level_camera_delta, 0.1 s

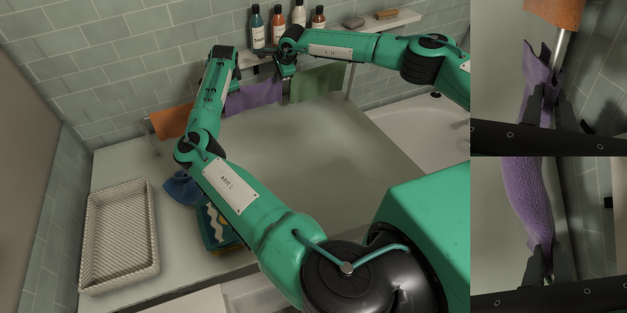R 87 599 927, -21 90 39, -21 -43 88, 12. L -94 602 878, -3 90 43, -30 -41 86, 17. Base. Camera 820, -10 74 67, 99 13 0

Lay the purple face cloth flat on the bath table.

R500498499500500500497 L500499500500500500497 B500500500
